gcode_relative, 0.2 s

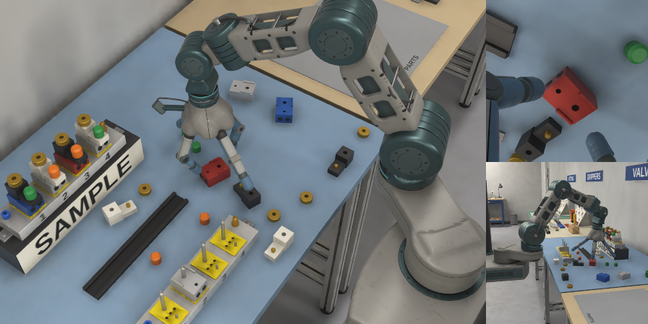R 561 30 62, -12 4 -99, -31 -95 0, 65, tips 0 -42 157, 124 0 138, 0 42 157, -124 0 138. Base. Camera -20 742 1149, 37 -52 -77, -82 -57 0

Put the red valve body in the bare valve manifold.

G91 G1 X-0.1 Y-0.8 Z0.1 A0.0 B-0.2 C-0.4 S64.2
